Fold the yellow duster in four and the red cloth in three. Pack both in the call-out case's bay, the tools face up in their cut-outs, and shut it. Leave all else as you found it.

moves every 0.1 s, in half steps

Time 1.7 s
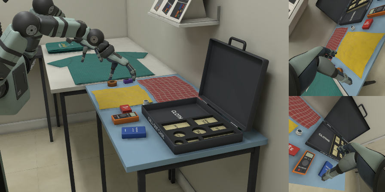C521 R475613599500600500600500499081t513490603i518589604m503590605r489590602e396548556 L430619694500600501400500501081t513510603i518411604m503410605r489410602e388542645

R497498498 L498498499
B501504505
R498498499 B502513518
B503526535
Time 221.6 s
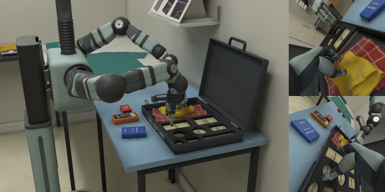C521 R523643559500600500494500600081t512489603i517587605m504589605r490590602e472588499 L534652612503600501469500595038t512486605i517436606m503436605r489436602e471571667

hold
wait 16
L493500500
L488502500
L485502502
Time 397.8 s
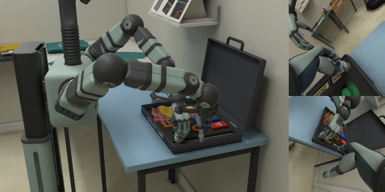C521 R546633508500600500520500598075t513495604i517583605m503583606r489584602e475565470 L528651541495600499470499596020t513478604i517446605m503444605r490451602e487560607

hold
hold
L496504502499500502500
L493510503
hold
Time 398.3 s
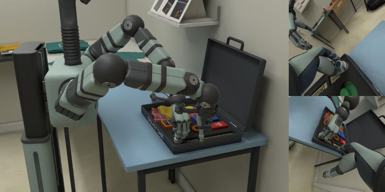C521 R546633508500600500520500598075t513495604i517583605m503583606r489584602e475565470 L528652541494600499470499596020t513478604i517446605m503444605r490451602e487561607

hold
hold
L497502501
L499504502
L499506502
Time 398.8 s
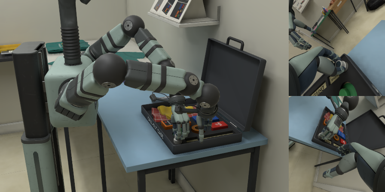C521 R546633508500600500520500598075t513495604i517583605m503583606r489584602e475565470 L528653541494600499470499596020t513478604i517446605m503444605r490451602e488561607

L499508502
L499508502
L496506502
L496504502
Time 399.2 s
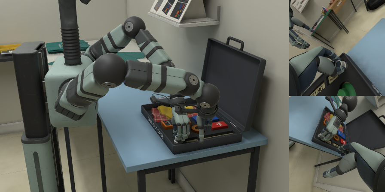C521 R546633508500600500520500598075t513495604i517583605m503583606r489584602e475565470 L528655541494600499470499596020t513478604i517446605m503444605r490451602e488562607

L499502502
L499500502
hold
hold
Lt500493499i500503499m500504499
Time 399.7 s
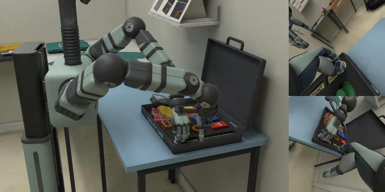C521 R546633508500600500520500598075t513495604i517583605m503583606r489584602e475565470 L528655541494600499470499596020t513478604i517446605m503444605r490451602e489562607

Lt500498500i500501500m500501500
Lt500500499i500499500m500499500
Lt500500499r500499500
Lt500501500i500499500m500499500r500498500
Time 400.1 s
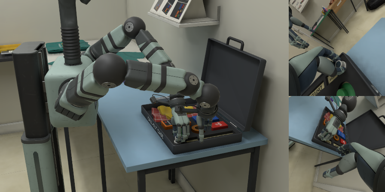C521 R546633508500600500520500598075t513495604i517583605m503583606r489584602e475565470 L528655541494600499470499596023t513479604i517445605m503443606r490450602e489562607

Li500499500m500499500
Lt500503500i500497500m500497500r500496500
Lt500504500i500494500m500495500r500493500
Lt500503500m500496500r500491500
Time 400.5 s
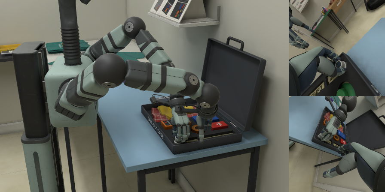C521 R546633508500600500520500598075t513495604i517583605m503583606r489584602e475565470 L528655541494600499470499596029t513482604i517442606m503440606r490446602e489562607

Lr500492500
hold
hold
hold
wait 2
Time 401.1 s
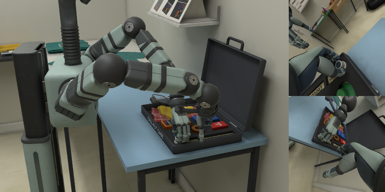C521 R546633508500600500520500598075t513495604i517583605m503583606r489584602e475565470 L528655541494600499470499596033t512484605i517438606m503438606r490438602e489562607

hold
L497490501
L496478502
L496468502
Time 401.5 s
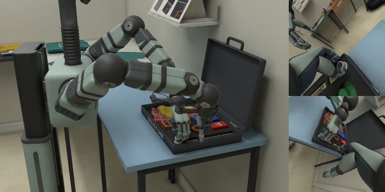C521 R546633508500600500520500598075t513495604i517583605m503583606r489584602e475565470 L528652541494600499470499596033t512484605i517438606m503438606r490438602e488561607

L496464502500502500500
L499470502
L499480502
L497490501
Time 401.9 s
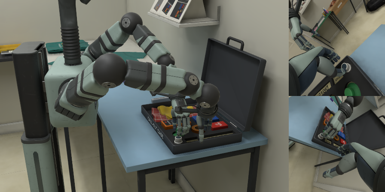C521 R546633508500600500520500598075t513495604i517583605m503583606r489584602e475565470 L528647541494600499471499596033t512484605i517438606m503438606r490438602e486558608

hold
hold
L491488523500498500500t500501500i500499500m500499500r500499500
L487480546t500504500i500495500m500496500r500495500
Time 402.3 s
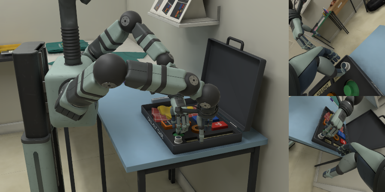C521 R546633508500600500520500598075t513495604i517583605m503583606r489584602e475565470 L527645544494600499470499595034t512484605i517438606m503437606r490437602e485557610

L480480572499498497500t500507500i500492500m500493500r500492500
L473488591499498497500
L470494601
L467498602
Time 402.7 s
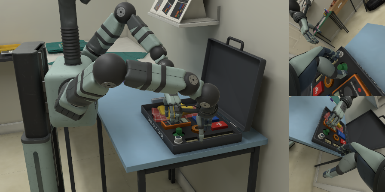C521 R546633509500600500520500598075t513495604i517583605m503583606r489584602e475565470 L521643564495600499469500595047t512490605i518431606m503431606r490430602e479549622

L467498602
L468498600
L468500600
L469502603
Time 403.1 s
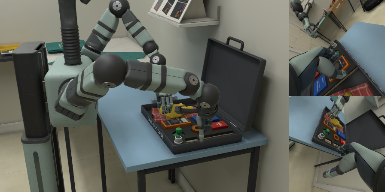C521 R546633508500600500520500598075t513495604i517583605m503583606r489584602e475565470 L515643586495600498469500595048t512491605i518430606m503431606r490430602e472545637

L470500601
L469500603
L468500600
L468500600
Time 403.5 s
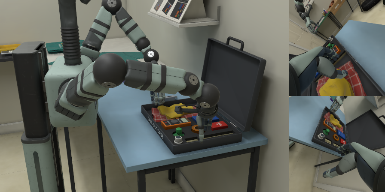C521 R546633508500600500520500598075t513495604i517583605m503583606r489584602e475565470 L508643608495600498469500595048t512491605i518430606m503431606r490430602e463544651

L469500603
L470502601
L470502601
L470502601e465502523
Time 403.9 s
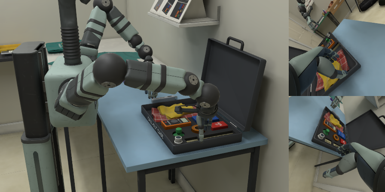C521 R546633509500600500520500598075t513495604i517583605m503583606r489584602e475565470 L501644631495600498469500595048t512491605i518430606m503431606r490430602e452545661

L470502601e484496500
L472502602502498501500e506494485
L472502602e520498486
L472504602502496501500e528506496
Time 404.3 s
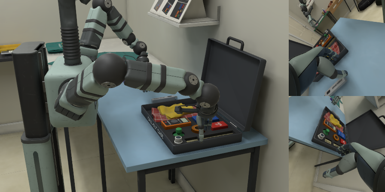C521 R546633509500600500520500598075t513495604i517583605m503583606r489584602e475565470 L495644653495600498468500595048t512491605i518430606m503431606r490430602e451544660

L472504602502494501500e531514507
L471504604500494500500e533524520
L472506602500494500500e530532532
L472506602502494501500e513536545
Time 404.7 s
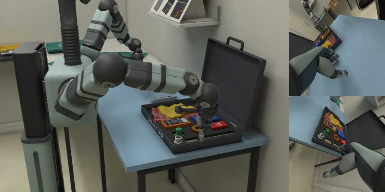C521 R546633509500600500520500598075t513495604i517583605m503583606r489584602e475565470 L489645676495600498464500593048t512491605i518430606m503431606r490430602e457549664

L473506600500494500500
L473506600500494500500
L473506600500494500500
L474508601501496498500
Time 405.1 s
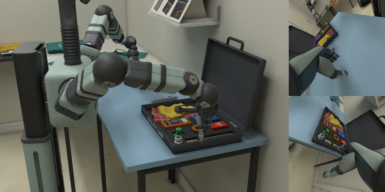C521 R546633509500600500520500598075t513495604i517583605m503583606r489584602e475565470 L484646699495600498460500591048t512491605i518430606m503431606r490430602e451559678

L475508600503496499500
L476508598
L477510601
L476512598
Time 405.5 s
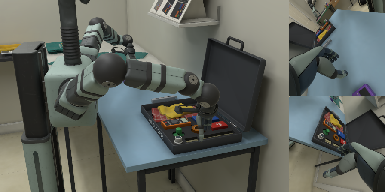C521 R546633509500600500520500598075t513495604i517583605m503583606r489584602e475565470 L479649721495600498459500591048t512491605i518430606m503431606r490430602e440575691

L479516590
L483516576
L485512556502498501500
L487506537
